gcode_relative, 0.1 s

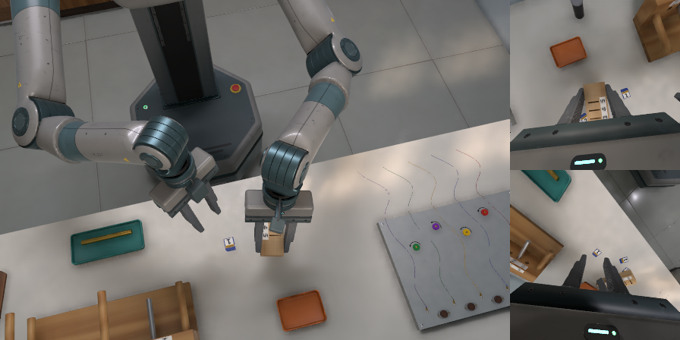R 720 -2 129, 20 13 -97, -59 81 -1, 42. L 801 124 79, 27 -13 -95, -23 -97 7, 49. Camera 1028 43 974, -42 9 -90, 24 97 -1

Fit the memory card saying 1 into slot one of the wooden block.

T1 G91 G1 X2.8 Y4.7 Z-3.5 A-0.5 B1.3 C-3.5 S41.7
T2 G91 G1 X-0.1 Y9.5 Z5.6 A0.0 B1.2 C5.7 S39.3
